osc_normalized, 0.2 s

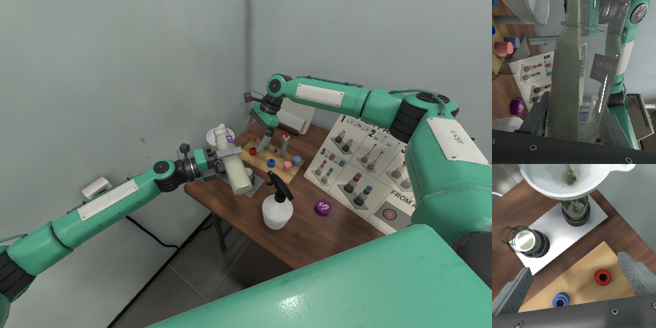R 664 -228 143, -6 45 -89, 99 12 0, 110. L 530 -132 213, 3 -100 0, -17 -1 99, 55. Base. Head -18 49. Camera 130 -26 667, 62 -20 -76, -31 -95 0

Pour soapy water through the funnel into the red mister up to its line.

[0.000, 0.000, 0.000, 0.000, 0.000, 0.000, -0.99, -0.003, -0.001, 0.004, 0.005, 0.012, 0.001, 0.19, 0.000, 0.000, 0.000, 0.000, 0.000]
